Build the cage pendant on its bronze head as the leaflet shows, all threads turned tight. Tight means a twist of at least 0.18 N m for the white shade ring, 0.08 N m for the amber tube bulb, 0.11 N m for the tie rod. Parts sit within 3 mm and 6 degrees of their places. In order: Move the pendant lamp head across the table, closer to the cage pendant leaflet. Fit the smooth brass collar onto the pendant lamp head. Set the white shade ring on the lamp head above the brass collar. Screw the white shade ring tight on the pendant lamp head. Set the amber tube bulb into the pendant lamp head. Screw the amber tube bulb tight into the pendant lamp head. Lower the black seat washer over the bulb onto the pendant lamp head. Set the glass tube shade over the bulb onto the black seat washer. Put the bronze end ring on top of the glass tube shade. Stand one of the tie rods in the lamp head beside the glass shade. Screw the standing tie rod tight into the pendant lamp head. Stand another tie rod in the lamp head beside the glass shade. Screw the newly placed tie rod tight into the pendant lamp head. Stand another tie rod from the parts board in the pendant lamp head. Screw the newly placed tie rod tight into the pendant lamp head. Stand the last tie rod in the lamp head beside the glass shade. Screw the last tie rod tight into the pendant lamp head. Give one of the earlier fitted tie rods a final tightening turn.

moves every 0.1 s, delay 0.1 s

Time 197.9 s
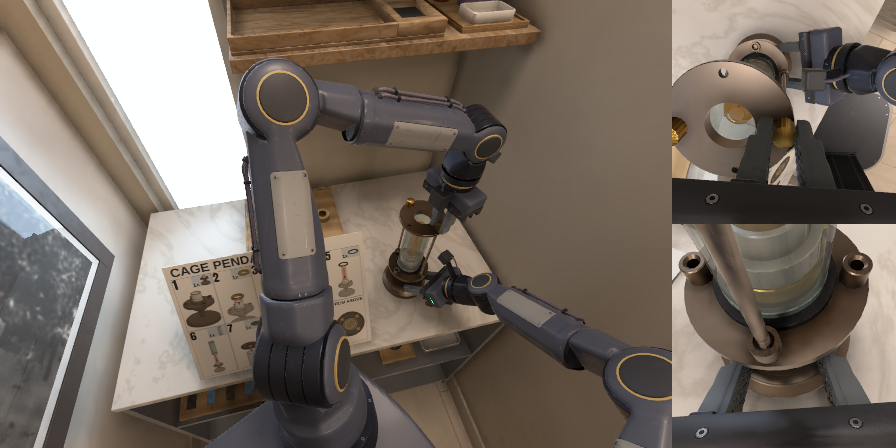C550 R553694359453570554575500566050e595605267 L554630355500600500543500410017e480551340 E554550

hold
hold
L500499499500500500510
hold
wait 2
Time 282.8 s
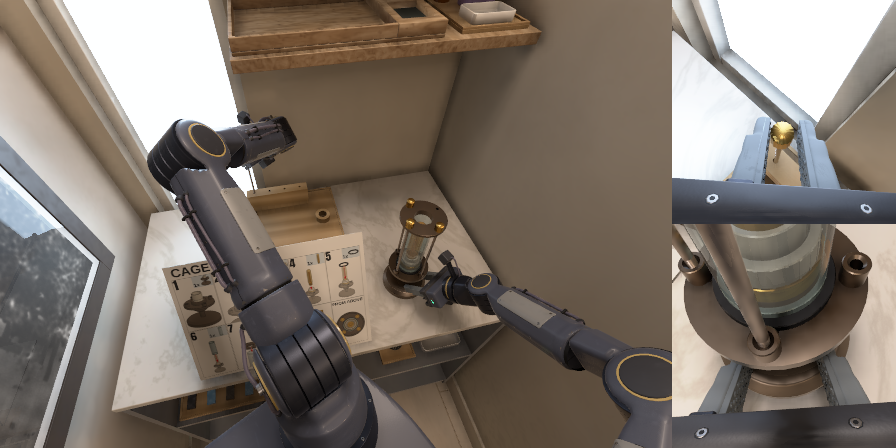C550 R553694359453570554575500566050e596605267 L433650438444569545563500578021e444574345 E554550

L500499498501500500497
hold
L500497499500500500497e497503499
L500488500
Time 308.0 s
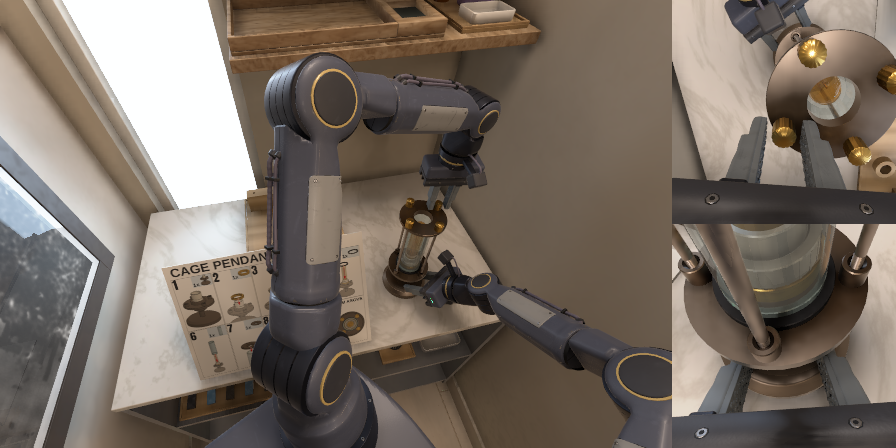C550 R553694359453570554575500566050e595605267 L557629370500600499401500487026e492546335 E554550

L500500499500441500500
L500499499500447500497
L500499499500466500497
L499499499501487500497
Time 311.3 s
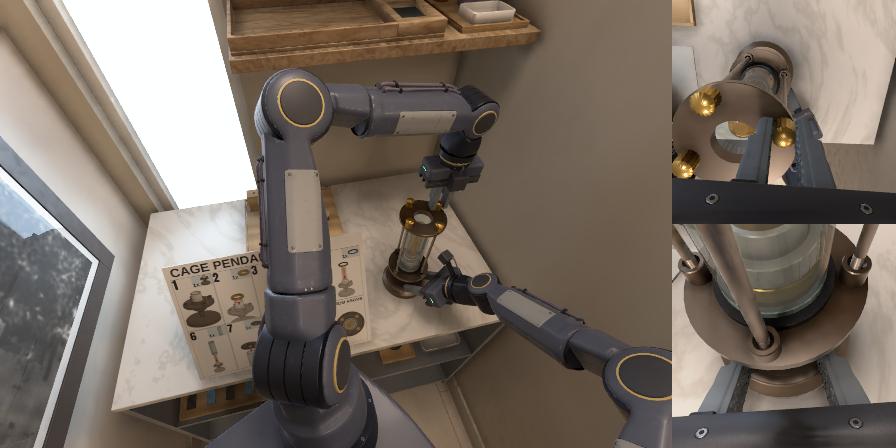C550 R553694359453570554575500566050e595605267 L557630370500600500600500494017e483558347 E554550

L500500498500558500500
L500500498500558500497
L500499499500553500500e496513510
L500499499500534500497
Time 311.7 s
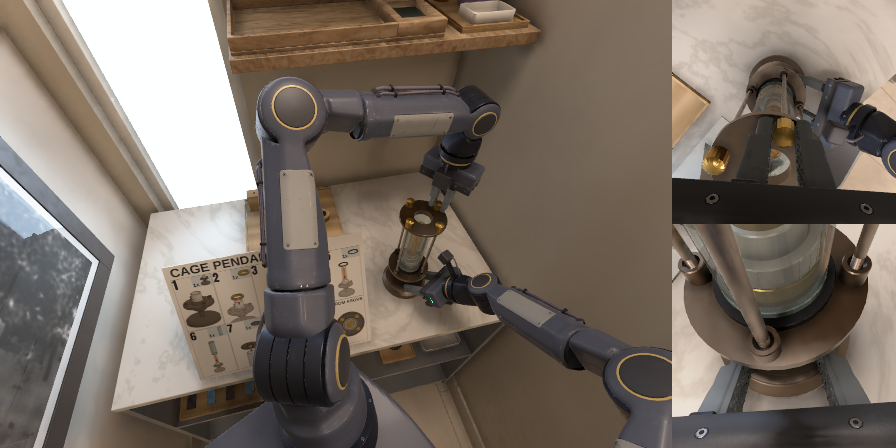C550 R553694359453570554575500566050e595605267 L557630370500600500568500426017e482561350 E554550

hold
L500499499500502500497
L500499499500500500497
L500499499500500500497
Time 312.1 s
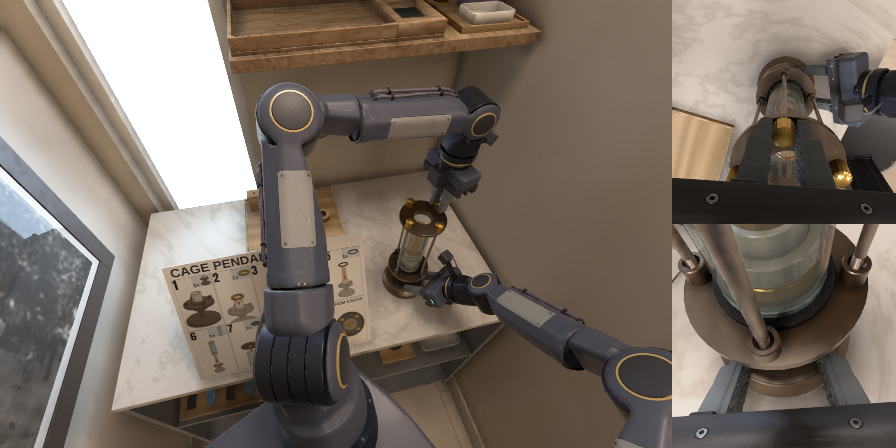C550 R553694359453570554575500566050e595605267 L557630370500600500542500409017e482564352 E554550

L500499499500500500497
L500499499500500500497
L500499499500500500497
L500499499500500500497
L500499499500500500509
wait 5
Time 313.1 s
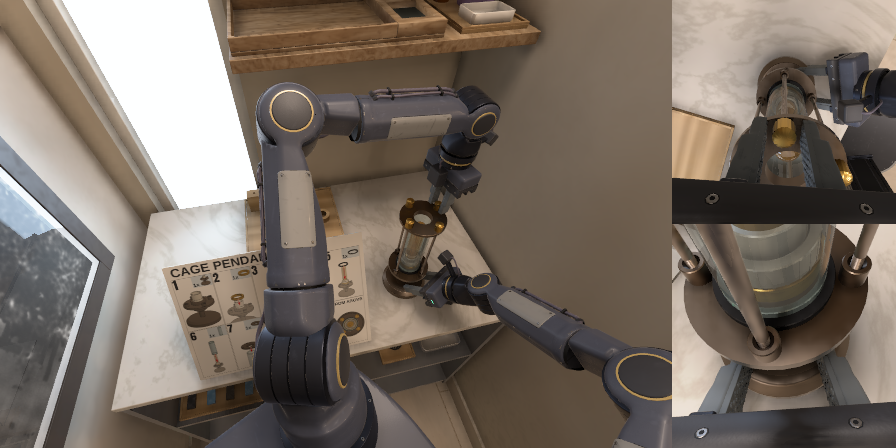C550 R553694359453570554575500566050e595605267 L557630370500600500542500409026e482564352 E554550

L499500498500496500500
L499500498500475500500
L500499499500454500500
L500499499500445500500
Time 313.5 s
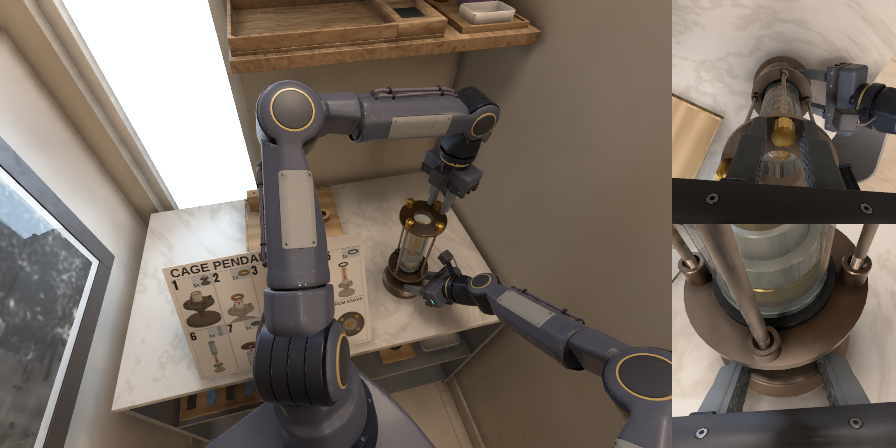C550 R553694359453570554575500566050e595605267 L557630370500600500563500423026e482563351 E554550

L500499499500441500500e504490492
L500499499500442500500
L500499499500442500500
L499499499500442500500
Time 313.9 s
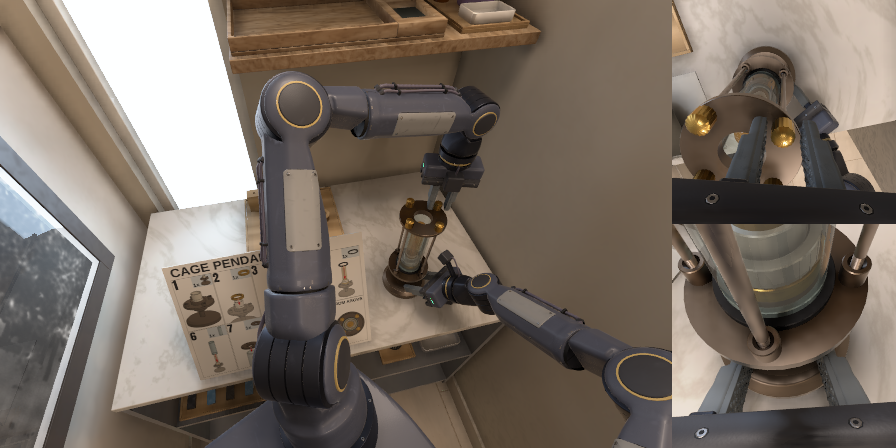C550 R553694359453570554575500566050e595605267 L557630370500600499600500510026e484557346 E554550

L500499499500442500500e505492493
L500499499500441500500
L500499499500442501500
L499499499500442501500
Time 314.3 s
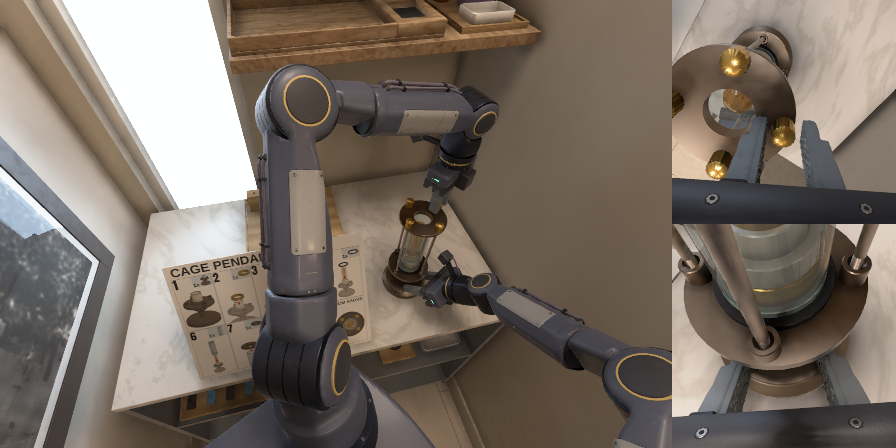C550 R553694359453570554575500566050e595605267 L557630370500600499564500577026e486554343 E554550

L500499499500442500500e504495494
L500499498500443500500
L499499499500442500500
L500499499500442500500
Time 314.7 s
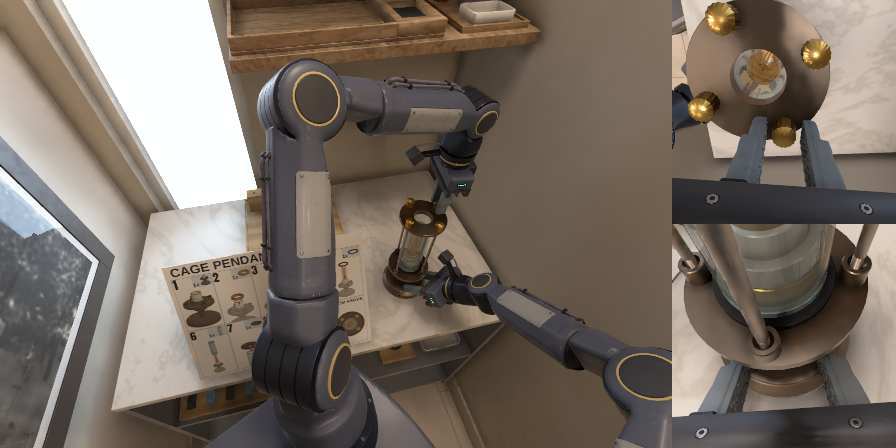C550 R553694359453570554575500566050e595605267 L557630370500600499483501598026e488550340 E554550

L500500499500442500500
L500499499500442500500
L500499499500443500500e505497496
L500499499500442500500
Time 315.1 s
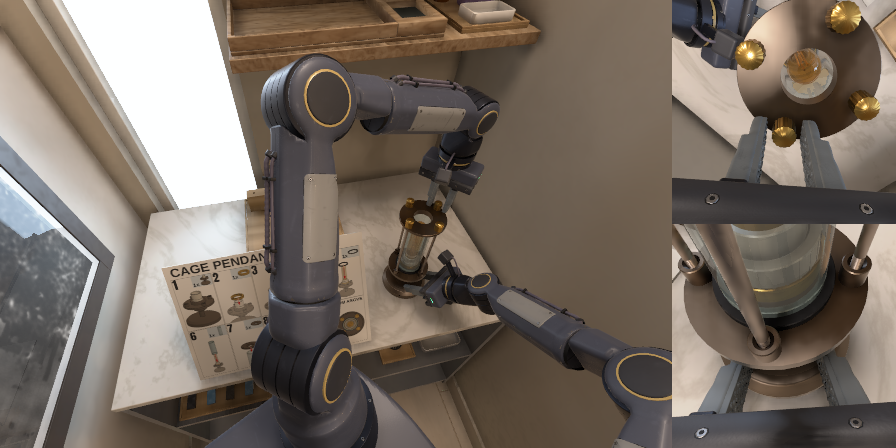C550 R553694359453570554575500566050e595605267 L557630370500600500413500550026e490547336 E554550

L500500499500441500500
L500499498500442500500
L500499498500442500500
L499499499500443500500
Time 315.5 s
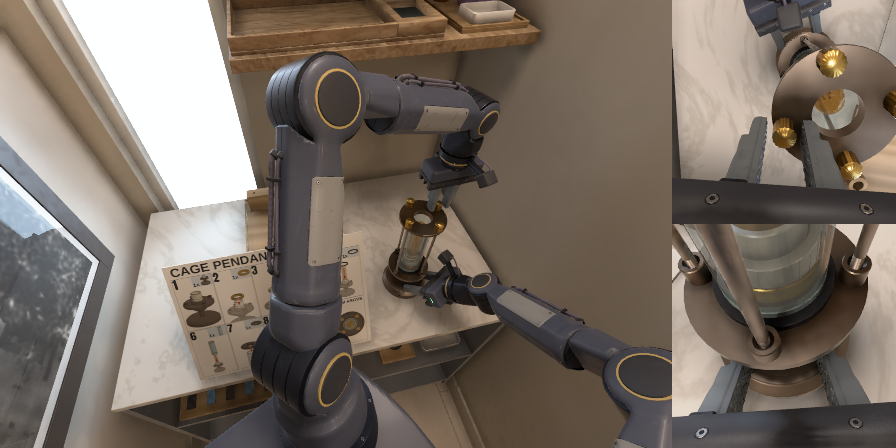C550 R553694359453570554575500566050e595605267 L557630370500600500407500465026e493545334 E554550

L499499499500446500497e504498497
L500499499500465500497
L500500500500489500497
L500500499500499500497
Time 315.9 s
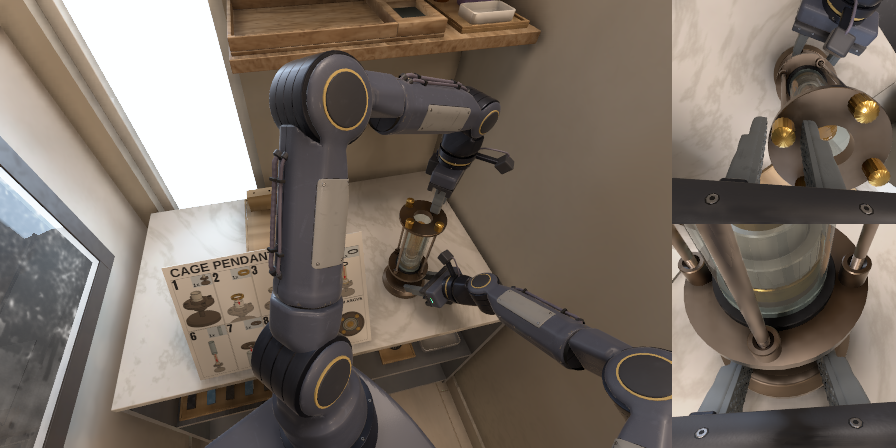C550 R553694359453570554575500566050e595605267 L557630370500600500445500416025e494544332 E554550

L499499499500500500497
hold
L500499499500500500497
hold
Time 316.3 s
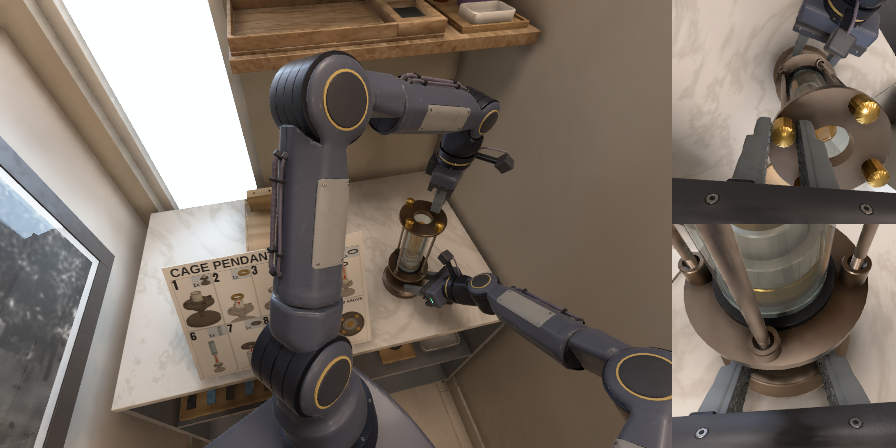C550 R553694359453570554575500566050e595605267 L557630370500600500446500416017e494544332 E554550

L500499499500501500497
hold
L500499499500504500497
L500499499500524500497
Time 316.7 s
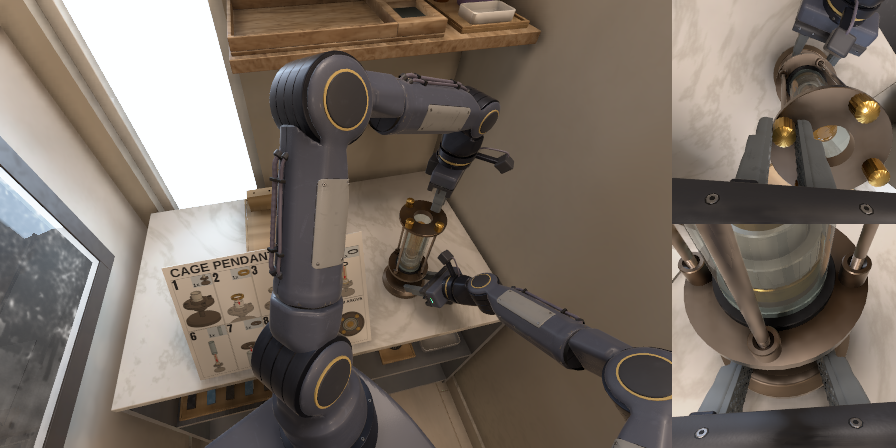C550 R553694359453570554575500566050e595605267 L557630370500600500444500417017e494544332 E554550

L500500499500546500497
L500500499500556500497
L500499499500559500497
L500499499500558499497
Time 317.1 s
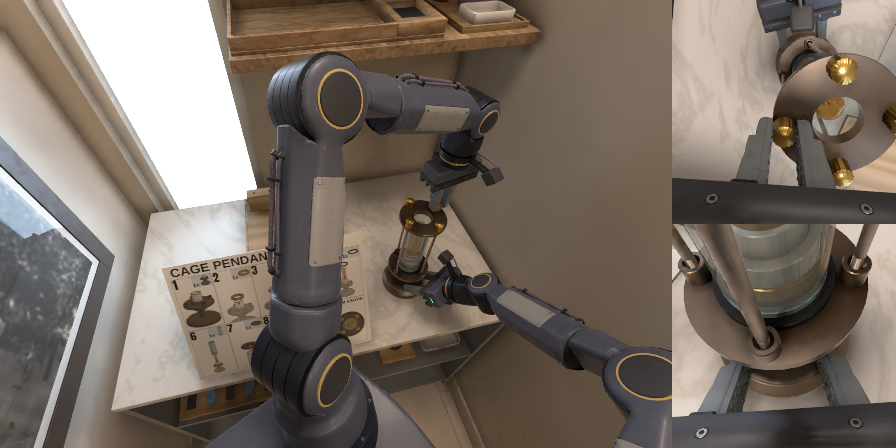C550 R553694359453570554575500566050e595605267 L557630370500600500405500470017e493545333 E554550

L500500499500557499497e493506509
L500500499500559500500
L500500499500559500500
L500500499500558500500
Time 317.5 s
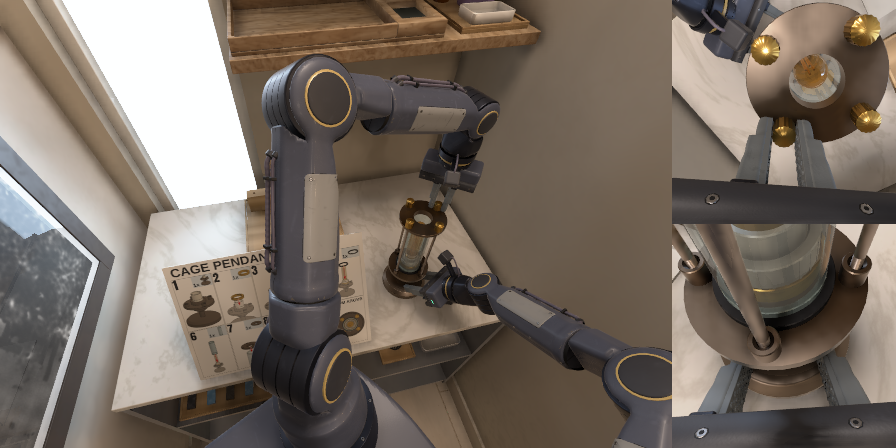C550 R553694359453570554575500566050e595605267 L557630370500600499416500554017e491548336 E554550

L500500499500559500497
L500500499500557499497e494508509
L500500499500558499497
L500500499500558500500
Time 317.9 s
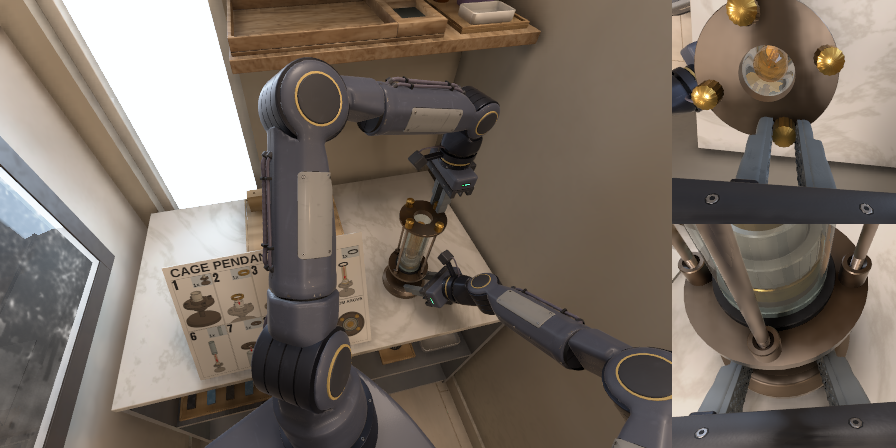C550 R553694359453570554575500566050e595605267 L557630370500600499499501600017e488551340 E554550

L500500499500557500500
L500500499500558500500e494509509
L500500499500558499500
L500500499500558499500
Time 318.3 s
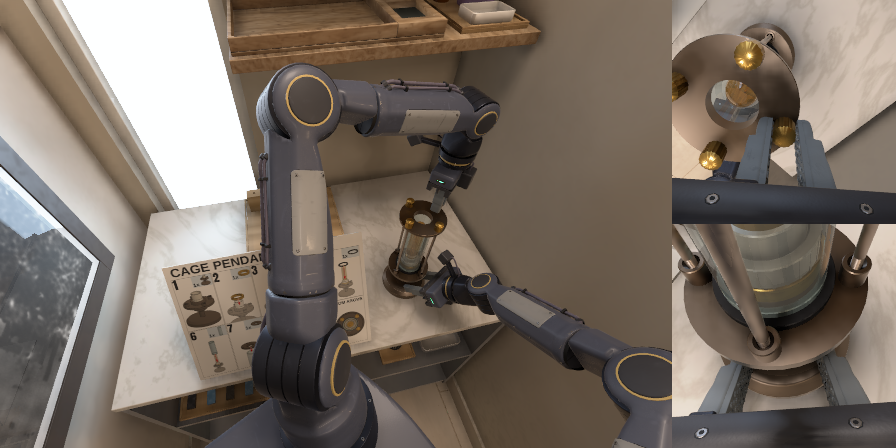C550 R553694359453570554575500566050e595605267 L557630370500600499576501565017e486554344 E554550

L500500499501558500500
L500500499501558500497e495512510
L500500499500559499500
L500500499500559499497
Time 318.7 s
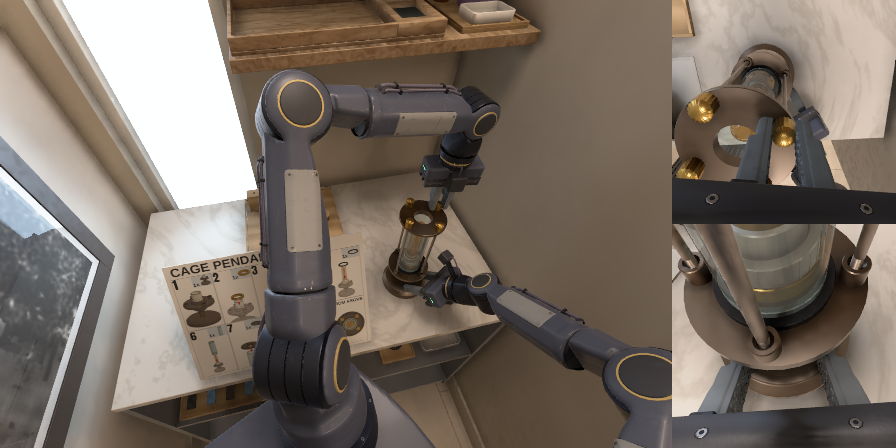C550 R553694359453570554575500566050e595605267 L557630370500600500599500484017e484558348 E554550

L500500499500559500500
L500500499500559500500e496514511
L500500499500554500497
L500499499500533500497
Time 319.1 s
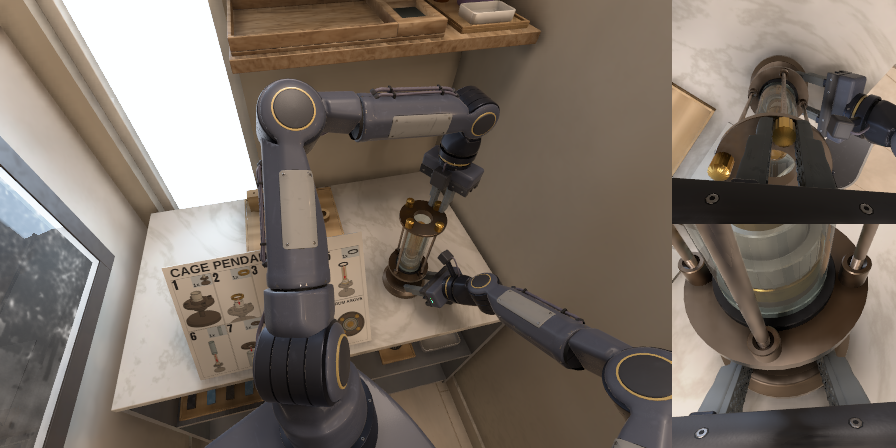C550 R553694359453570554575500566050e595605267 L557630370500600500559500420017e482562350 E554550

L500499499500512499497
L500499499500502499497
hold
L500499499500500500510
hold
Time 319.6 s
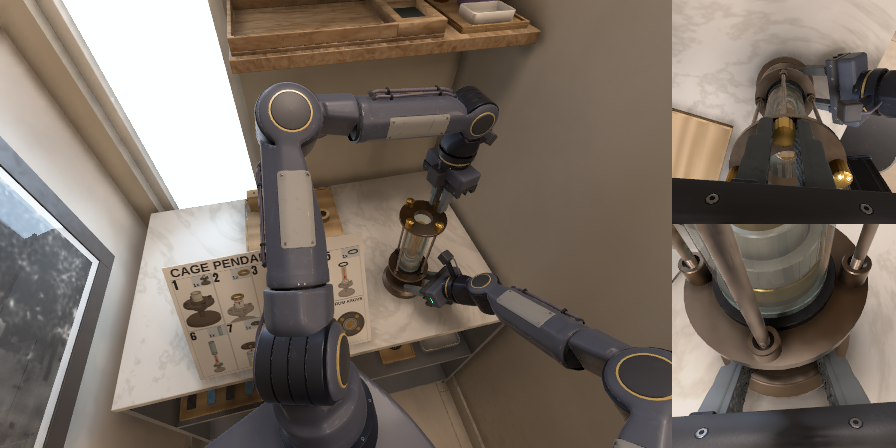C550 R553694359453570554575500566050e595605267 L557630370500600500542499409017e481564352 E554550

hold
hold
L500500498500496500500
L500500498500475500500
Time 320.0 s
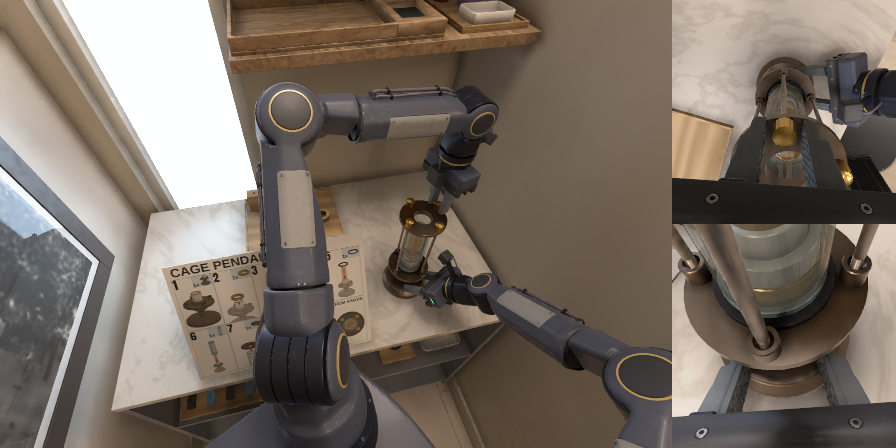C550 R553694359453570554575500566050e595605267 L557630370500600499545499410027e481564352 E554550

L500499499500454501500
L500499499500445501500e505491493
L500499499500443500500
L499499499500442500500
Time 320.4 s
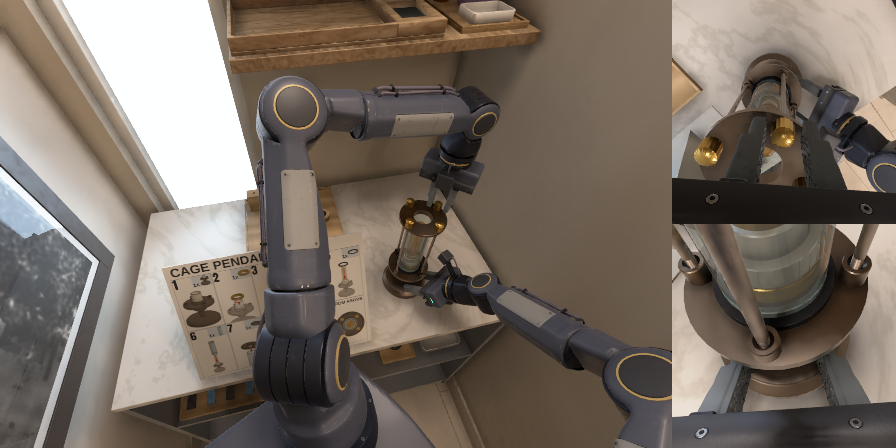C550 R553694359453570554575500566050e595605267 L557630370500600499590500457027e483560349 E554550

L500499499500442500500
L500499499500442500500e505492493
L500499499500442500500
L500499499500443501500
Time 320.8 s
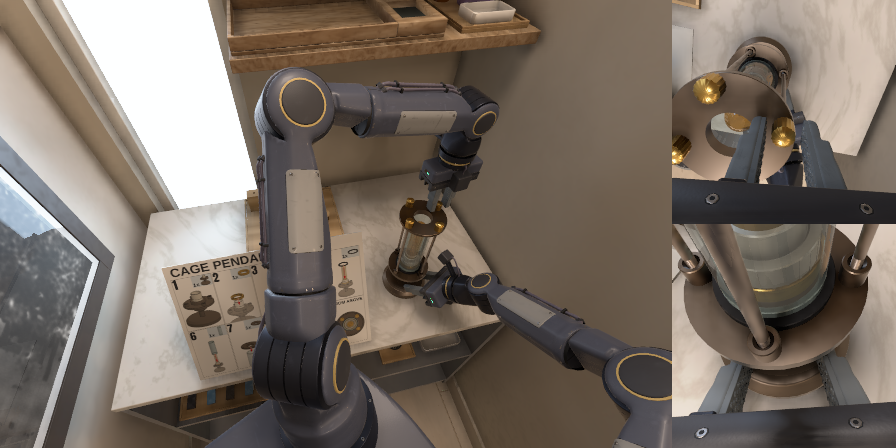C550 R553694359453570554575500566050e595605267 L557630370500600499591500542027e485556345 E554550

L500499498500442501500
L500499499500442500500
L499499499500442500500e504494494
L499499499500443500500
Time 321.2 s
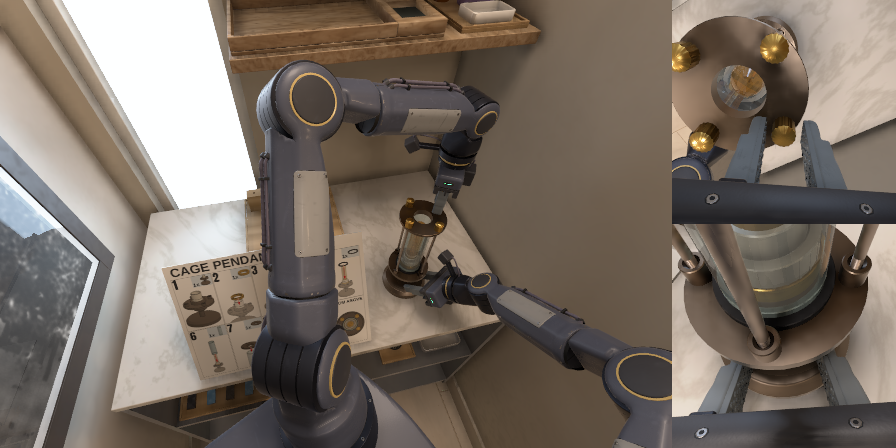C550 R553694359453570554575500566050e595605267 L557630370500600499515501599027e487551341 E554550

L500499499500442501500
L500499498500441500500
L500500499500443500500
L499500499500442500500e505497496
